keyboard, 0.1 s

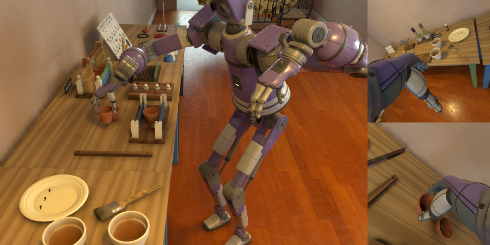R -325 737 1287, -1 100 0, -100 -1 0, 58, tips 18 14 127, 24 86 128, 2 88 126, -13 99 122. L 241 471 857, 0 100 0, 83 0 56, 96, tips 15 12 123, 21 -106 124, 4 -106 125, -13 -107 122. Base. Camera 1663, 1 53 85, 100 -1 0

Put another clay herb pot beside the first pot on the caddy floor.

R> d22 r3 w3 e2 x15
